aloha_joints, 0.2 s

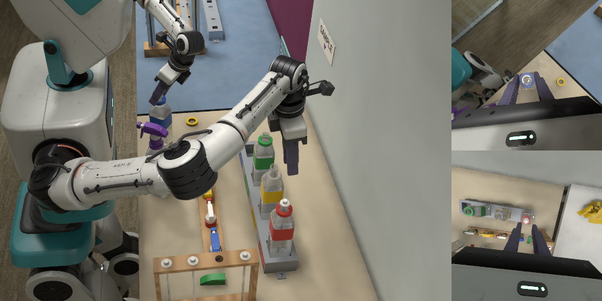R joints 119 26 -105 76 110 -91 47, 551 -157 369, 13 0 -99, 0 -100 0, 28. L joints 113 62 -117 127 108 -104 -153, 256 326 221, -39 27 -88, 57 82 0, 40. Torso joints 347. Base. Camera 268 -1012 1241, 11 72 -68, 99 -13 2
[1.974, 1.086, -2.041, 2.222, 1.878, -1.815, -2.663, 0.31, 2.083, 0.462, -1.826, 1.318, 1.922, -1.586, 0.815, 0.22, 0.347, 0.000, 0.000, 0.000]

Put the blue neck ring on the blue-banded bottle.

[1.962, 1.085, -2.046, 2.223, 1.864, -1.805, -2.661, 0.25, 2.083, 0.462, -1.826, 1.318, 1.922, -1.586, 0.815, 0.22, 0.347, 0.000, 0.000, 0.000]
